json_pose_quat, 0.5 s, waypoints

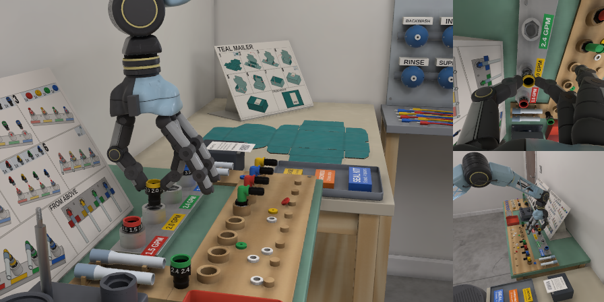R 841 -170 83, -6 2 -100, -95 31 6, 19, tips 0 -22 175, 30 98 176, 0 20 178, -30 98 176. Camera 844 692 375, -14 -95 -28, -99 15 0
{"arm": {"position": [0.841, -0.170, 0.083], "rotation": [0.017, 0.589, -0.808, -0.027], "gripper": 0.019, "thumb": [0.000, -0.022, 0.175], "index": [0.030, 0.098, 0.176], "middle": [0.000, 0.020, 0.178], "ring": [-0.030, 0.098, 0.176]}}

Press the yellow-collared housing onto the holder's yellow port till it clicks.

{"arm": {"position": [0.843, -0.170, 0.058], "rotation": [0.019, 0.595, -0.803, -0.028], "gripper": 0.005, "thumb": [0.000, 0.008, 0.160], "middle": [0.000, -0.026, 0.150]}}
